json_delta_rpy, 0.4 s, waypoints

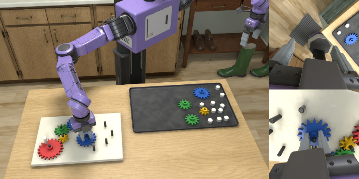R 370 -666 916, 0 0 -100, -25 -97 0, 22. L 556 211 1125, 0 0 -100, 0 -100 0, 94. Base. Camera 1094 -1007 1912, -55 48 -68, 66 75 -1

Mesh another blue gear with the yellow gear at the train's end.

{"right": {"position": {"x": -0.2, "y": 0.4, "z": -1.5}, "rotation": {"roll": -0.1, "pitch": -0.1, "yaw": 0.0}, "grip": 0.35}, "left": {"position": {"x": -0.1, "y": 0.1, "z": 0.0}}}
